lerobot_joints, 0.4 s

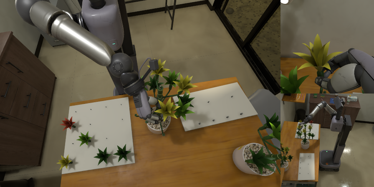R joints 139 0 48 86 100 26 -54, 563 180 371, 14 71 -69, 95 -30 -12, 6, tips 14 29 104, 21 48 106, 6 47 105, -9 36 47. Torso joints 838. Base. Camera 712 122 807, -48 -1 -88, 14 99 -9
{"j1.pos": 138.8, "j2.pos": -0.2, "j3.pos": 48.0, "j4.pos": 86.4, "j5.pos": 100.1, "j6.pos": 25.9, "j7.pos": -53.8, "grip.pos": 8, "thumb_x.pos": 14.4, "thumb_y.pos": 28.7, "thumb_z.pos": 103.9, "index_x.pos": 20.7, "index_y.pos": 47.6, "index_z.pos": 105.7, "middle_x.pos": 5.6, "middle_y.pos": 47.4, "middle_z.pos": 104.8, "ring_x.pos": -8.7, "ring_y.pos": 36.4, "ring_z.pos": 46.9, "t1.pos": 837.8, "forward.pos": 0.0, "left.pos": 0.0, "turn_left.pos": 0.0}

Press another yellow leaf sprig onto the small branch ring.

{"j1.pos": 139.3, "j2.pos": 0.6, "j3.pos": 49.3, "j4.pos": 86.7, "j5.pos": 101.4, "j6.pos": 27.5, "j7.pos": -55.5, "grip.pos": 14, "thumb_x.pos": 14.6, "thumb_y.pos": 25.4, "thumb_z.pos": 104.1, "index_x.pos": 21.0, "index_y.pos": 51.0, "index_z.pos": 105.7, "middle_x.pos": 5.4, "middle_y.pos": 50.3, "middle_z.pos": 105.0, "ring_x.pos": -8.7, "ring_y.pos": 36.4, "ring_z.pos": 47.3, "t1.pos": 837.7, "forward.pos": 0.0, "left.pos": 0.0, "turn_left.pos": 0.0}
